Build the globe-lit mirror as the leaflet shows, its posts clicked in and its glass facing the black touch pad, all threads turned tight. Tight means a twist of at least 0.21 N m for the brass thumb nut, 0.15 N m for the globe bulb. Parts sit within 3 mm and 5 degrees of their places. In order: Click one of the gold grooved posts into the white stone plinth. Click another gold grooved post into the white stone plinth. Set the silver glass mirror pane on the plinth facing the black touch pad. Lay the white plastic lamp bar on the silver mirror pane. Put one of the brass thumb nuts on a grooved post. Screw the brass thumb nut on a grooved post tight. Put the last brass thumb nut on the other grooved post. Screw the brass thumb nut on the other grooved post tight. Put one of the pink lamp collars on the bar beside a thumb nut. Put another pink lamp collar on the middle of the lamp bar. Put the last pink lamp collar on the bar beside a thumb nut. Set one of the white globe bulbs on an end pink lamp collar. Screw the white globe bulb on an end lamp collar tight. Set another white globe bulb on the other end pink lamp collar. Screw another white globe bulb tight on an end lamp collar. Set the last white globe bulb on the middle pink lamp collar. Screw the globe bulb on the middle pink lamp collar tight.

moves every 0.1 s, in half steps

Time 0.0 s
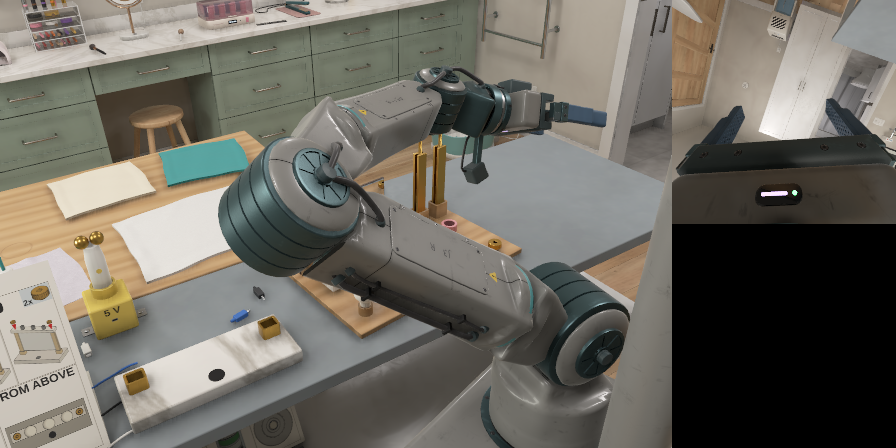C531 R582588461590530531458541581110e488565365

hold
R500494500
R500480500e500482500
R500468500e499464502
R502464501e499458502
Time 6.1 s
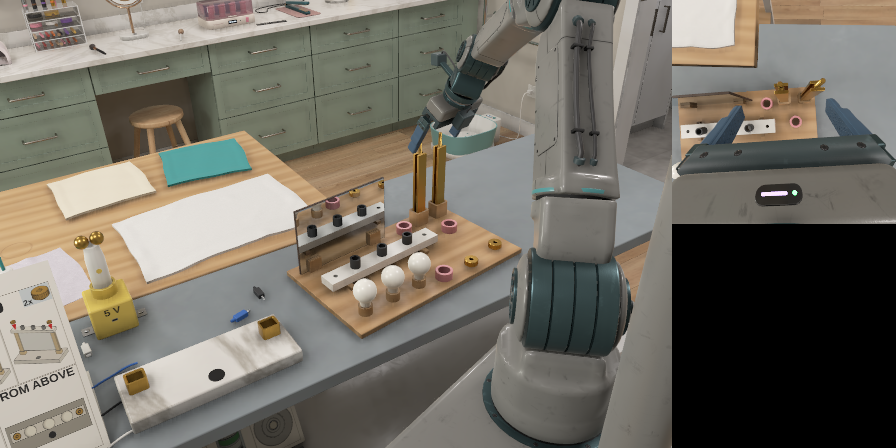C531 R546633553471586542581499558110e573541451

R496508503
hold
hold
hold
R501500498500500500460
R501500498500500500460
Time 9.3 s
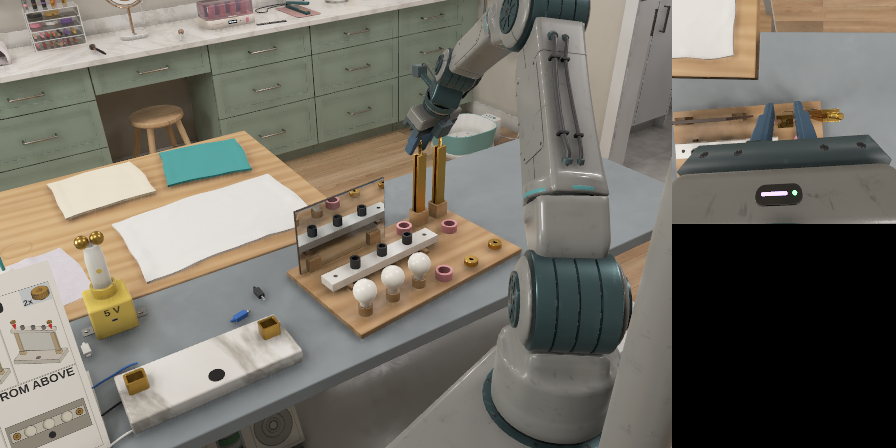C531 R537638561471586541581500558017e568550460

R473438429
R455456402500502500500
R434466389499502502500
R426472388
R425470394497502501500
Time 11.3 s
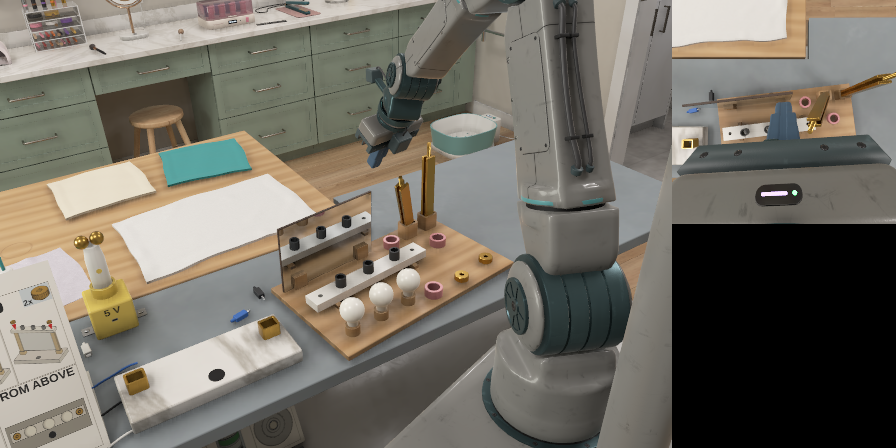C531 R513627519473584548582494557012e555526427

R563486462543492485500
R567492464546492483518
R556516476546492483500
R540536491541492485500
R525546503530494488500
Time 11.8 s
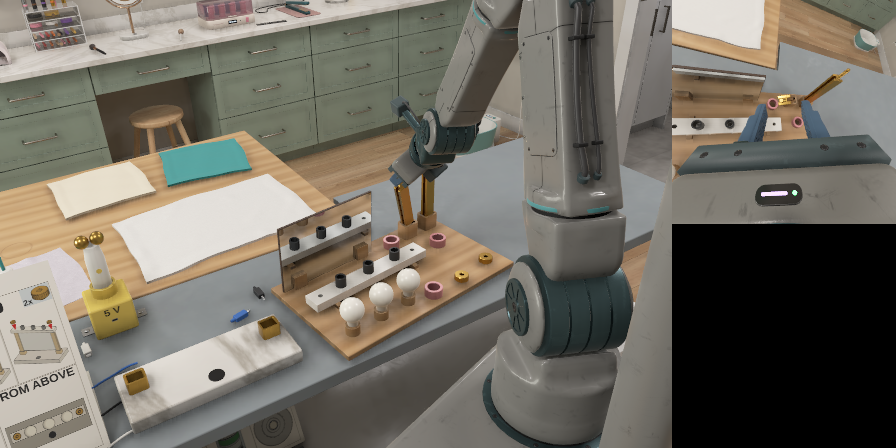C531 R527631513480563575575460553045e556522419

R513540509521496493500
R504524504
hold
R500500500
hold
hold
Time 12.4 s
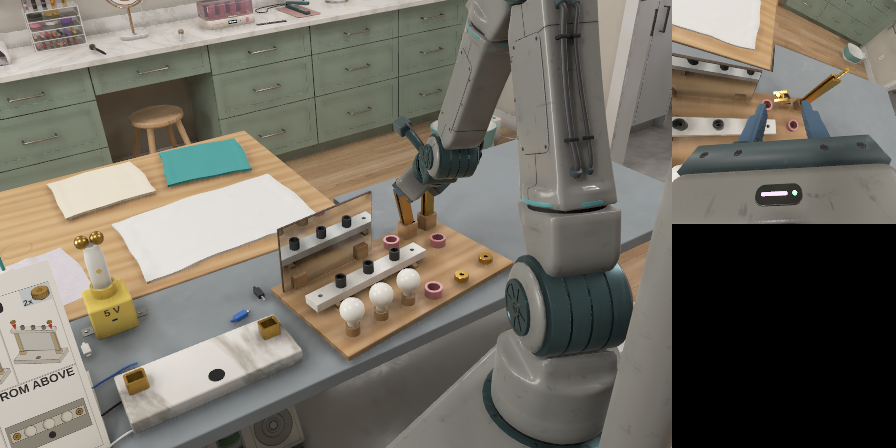C531 R528635514480558579573455551045e555525426

hold
R496518518503500499500
R489536535506502496500e491528558
R488544543504502496500e488536565
R490538542504500497500
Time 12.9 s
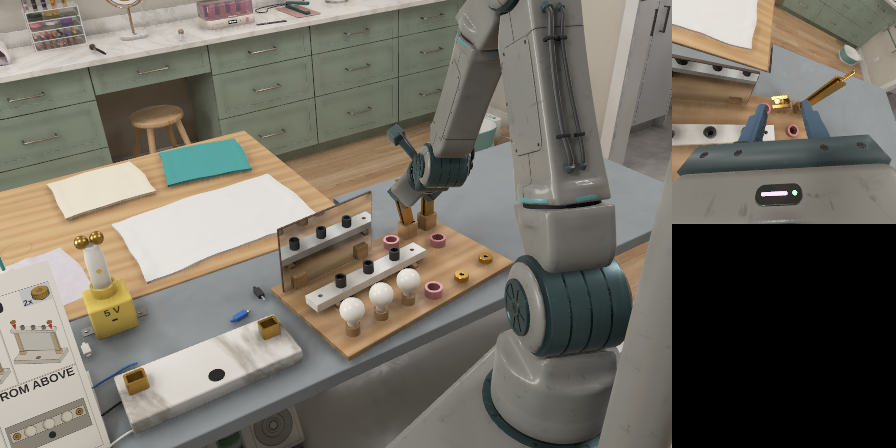C531 R527641520482556581573452549045e553530435

R489532539503500499500
R492530539
R493524537
R494520530
R496512518
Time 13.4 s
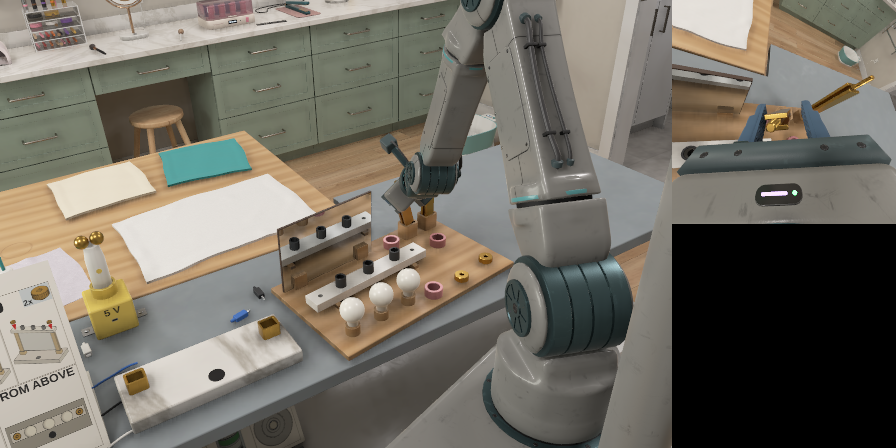C531 R525649530482555581573452549045e551537446

R497504505
hold
hold
R500500500500500500460
R500500500500500500460
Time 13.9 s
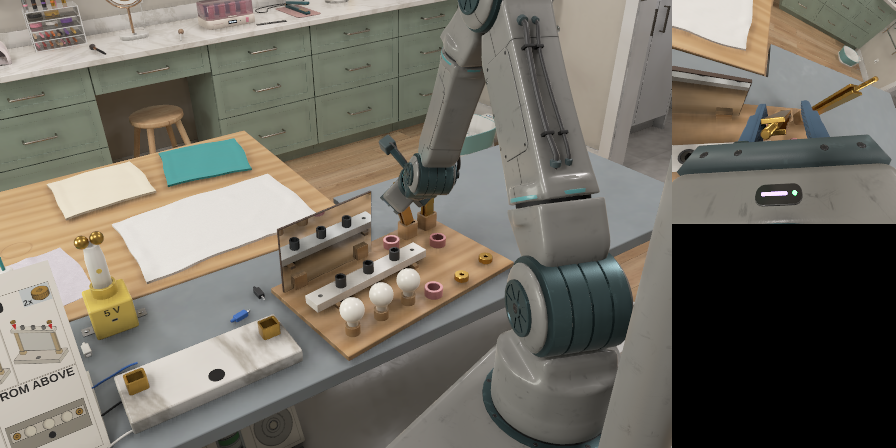C531 R525649530482555581573452549031e551538447

R500500500500500500469
hold
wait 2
R501496498
R500484496
R498468490
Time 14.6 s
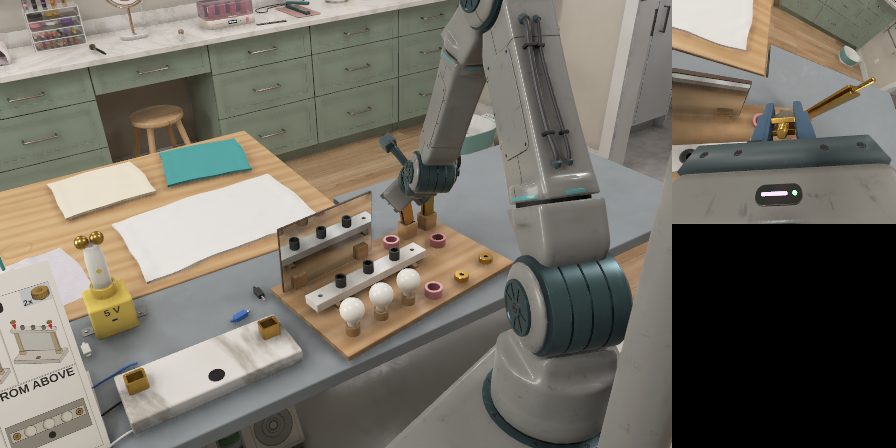C531 R524647530482556581573452549024e551537446

R497458487
R496458489
R498462490
R498466490
R499480493503500499500
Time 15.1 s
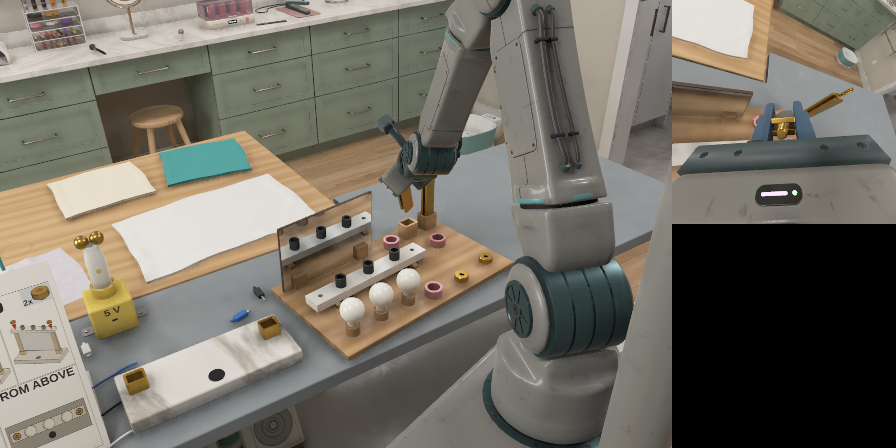C531 R524637527482555581573452549024e551531436

hold
hold
R501498503
R499494497500500500500
R495476484492502503500
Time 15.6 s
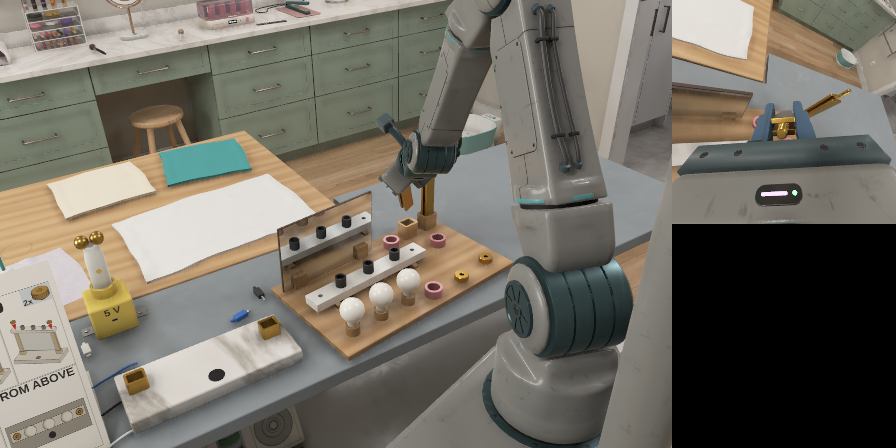C531 R524637526483556581573452549024e551530435

R486456469484504505500
R478442454479506505500
R468444442477508506500
R441474429479506507500
R418506422483504507500
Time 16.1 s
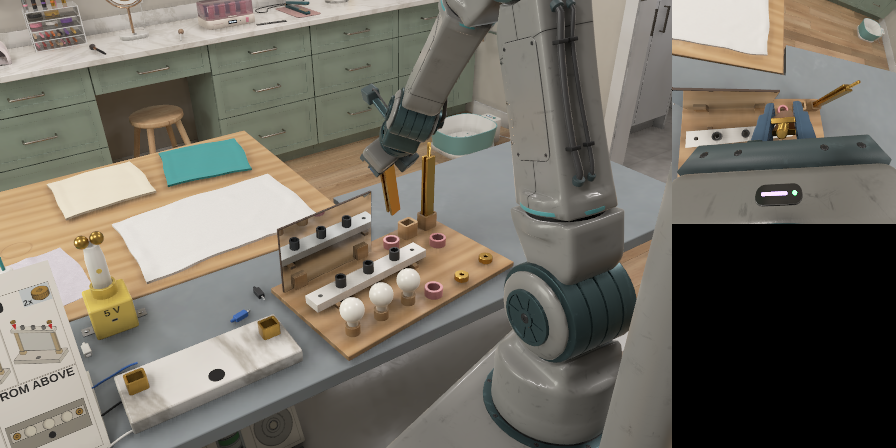C531 R513626511482569570578467553024e548522416

R409520422487504505500e452498465
R407516423487504503500e455500464
R407510421487504503500e462500468
R406506420487504505500
R406504420487504505500
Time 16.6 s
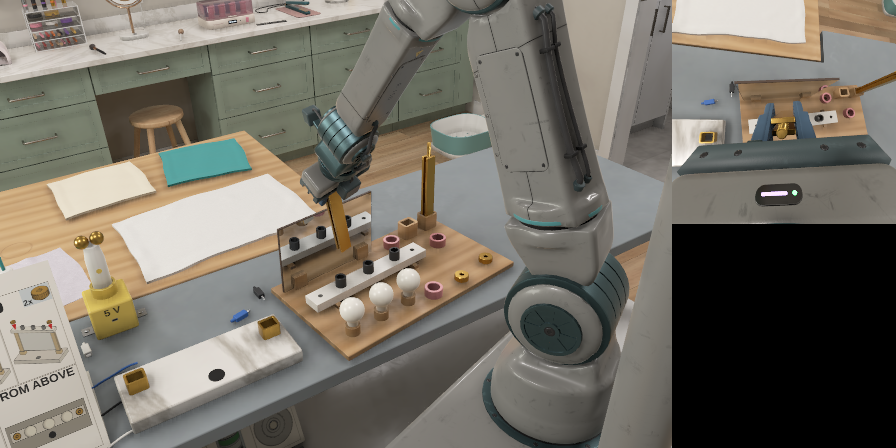C531 R487630490482577562581476553024e538522407

R402504418487504505500
R400504417487504505500
R400502417487504505500
R400502417487504505500
R402502418487504505500
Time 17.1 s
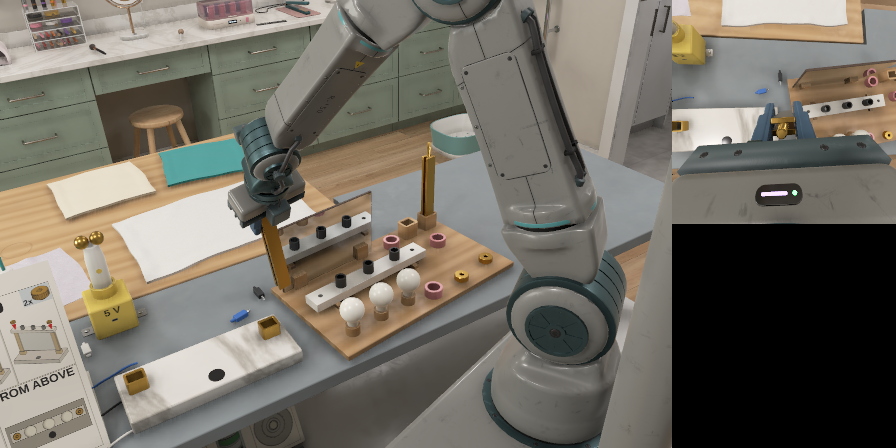C531 R461631468481583552584486552024e531524405

R400502417488504505500
R400502417488504505500
R400504417488504505500e450522493
R401504420488502505500e446526491
R405504422491502505500e446528491
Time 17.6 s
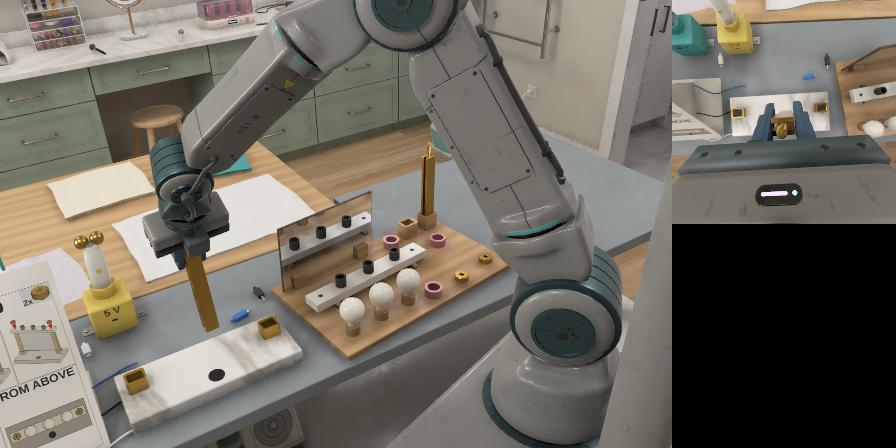C531 R434632446479588544586495551024e518529405

R413506428491502505500e447528494
R430506443494502504500e456526494
R451502460495500502500e470520494
R474500476e484510497
R491498491499500502500
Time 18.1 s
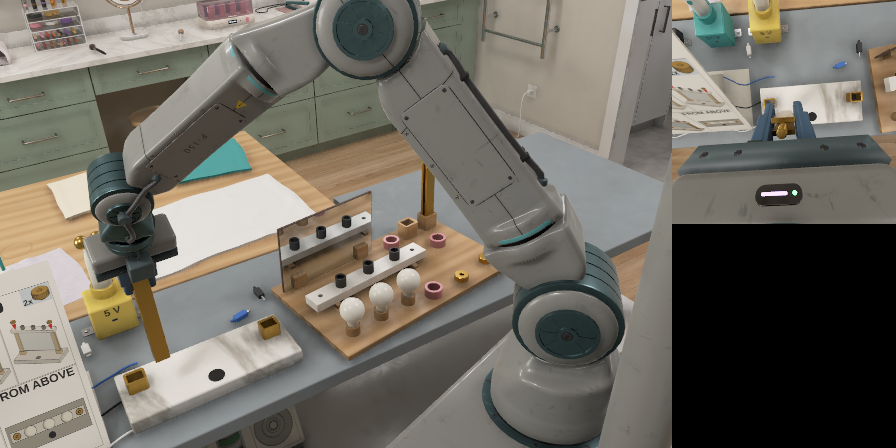C531 R420633434478589540587499550024e507535403

hold
hold
R478508505
R454518507
R442528505499500502500
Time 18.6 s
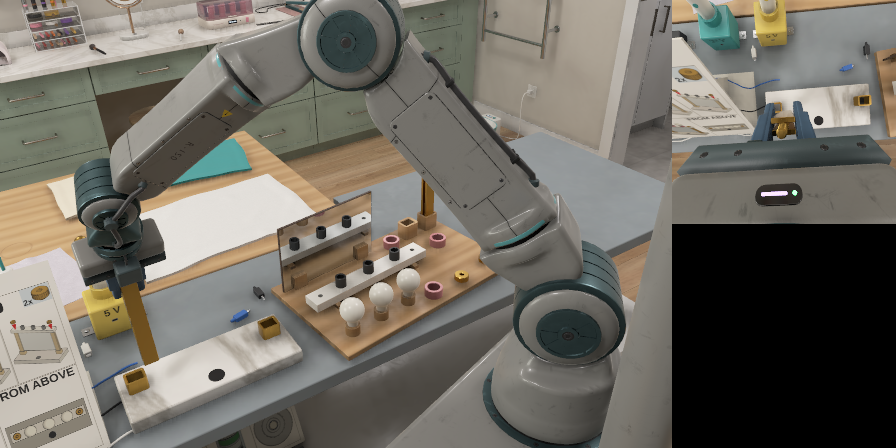C531 R413636435478589540587500550024e503538404

R445528502
R465528503
R486530502
R497520501
hold
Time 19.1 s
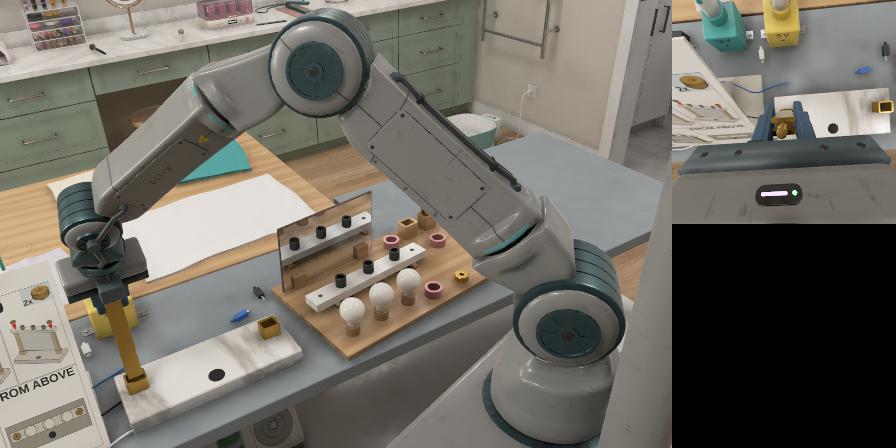C531 R407643436477589539587500550024e496545406

hold
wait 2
R500502500
R500506500
R500510500
R501510498
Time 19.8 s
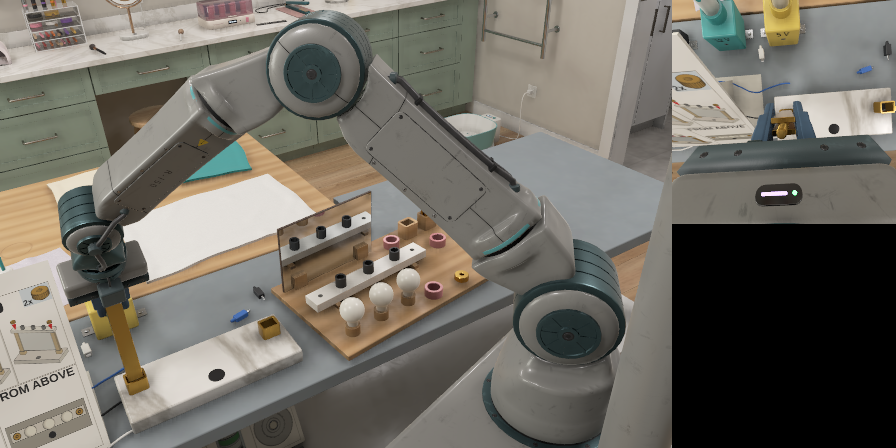C531 R407644436477589539587501550024e495546406

R501510498
R500512500
R500510500
R502510501
R502510501
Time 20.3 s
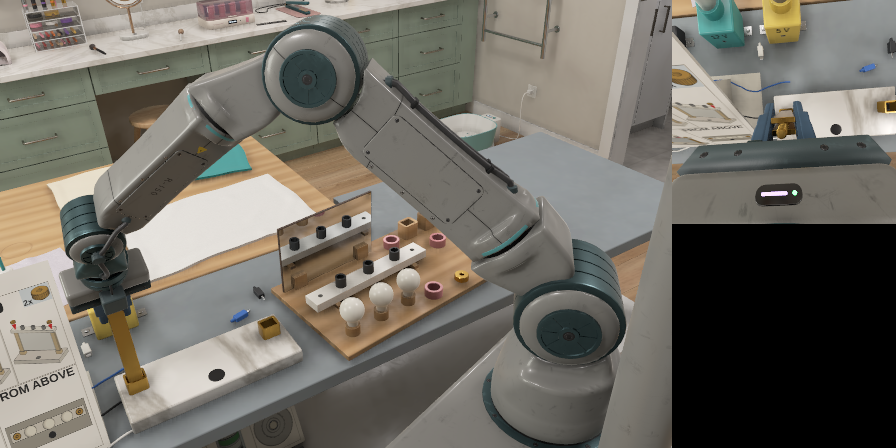C531 R407647435477589539587500550024e494547406

R500510500
R500510500
R500510500e495504493
R500510500
R500512500
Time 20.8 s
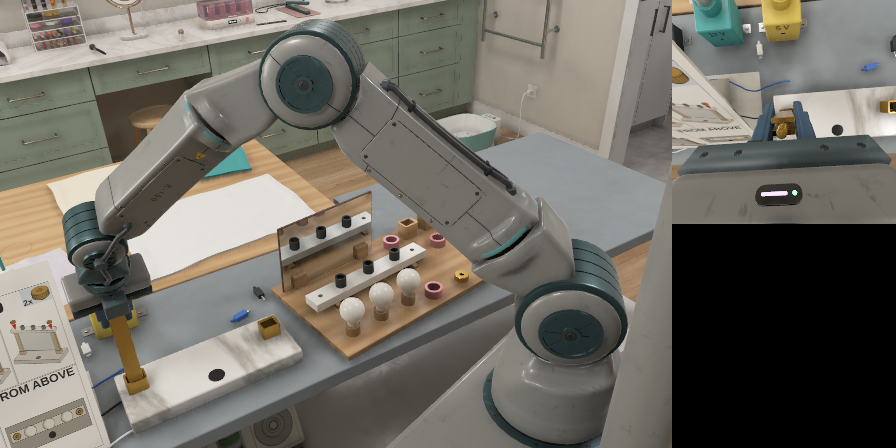C531 R407649435477589539587501550024e493548405

R500518500
R500522500
hold
R499500502
hold
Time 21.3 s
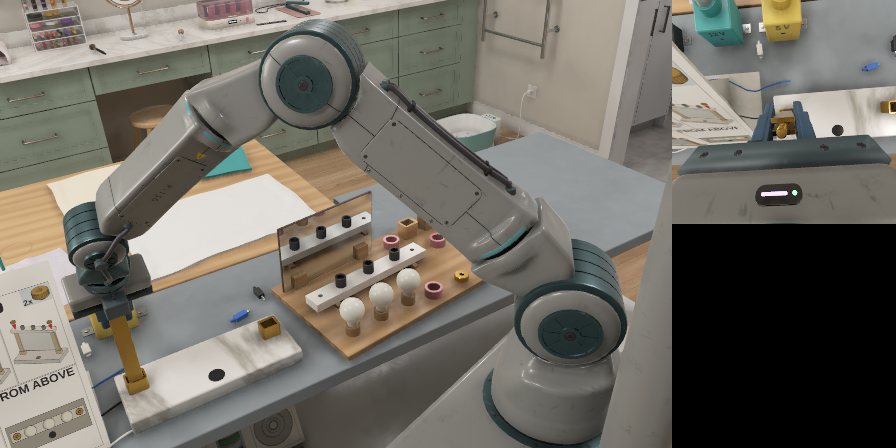C531 R407650436477589539587501550024e493548405

R500500500
hold
hold
hold
R500498500
R500494500
hold
hold
R500498500
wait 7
R500500500500500500522
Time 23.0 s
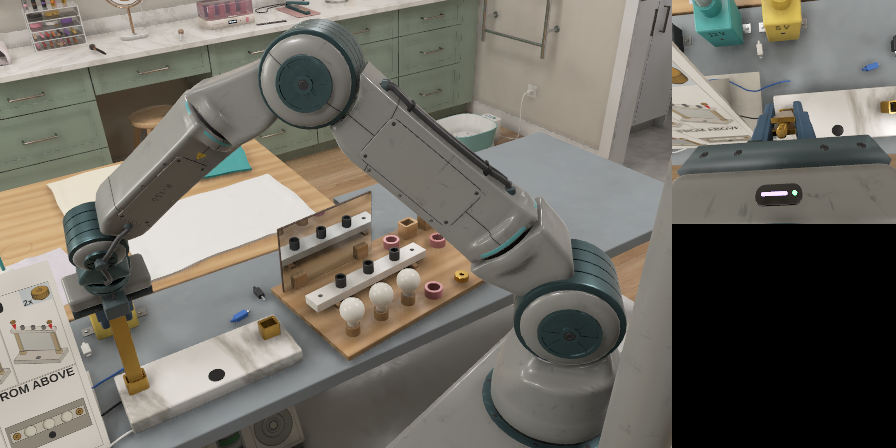C531 R407650436477589539587501550024e493548405

hold
hold
hold
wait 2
R506478492
R512454481
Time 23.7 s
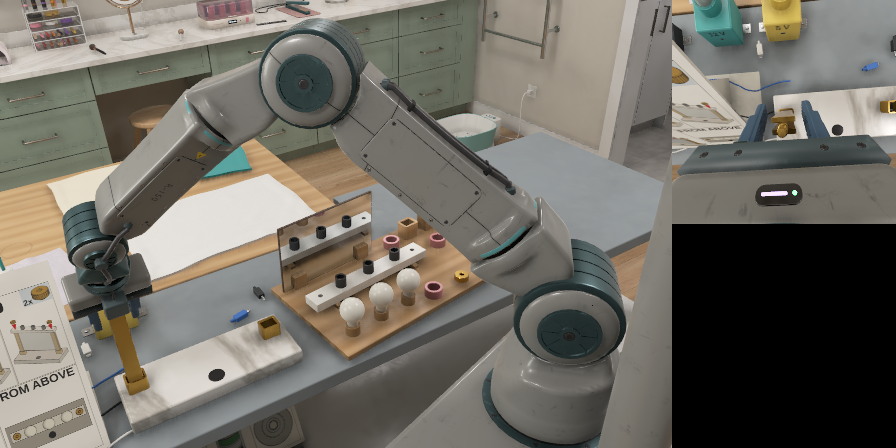C531 R407648435477589539587501550046e494547405

R516436472
R519432471
R514428476
R512428481
R508440488
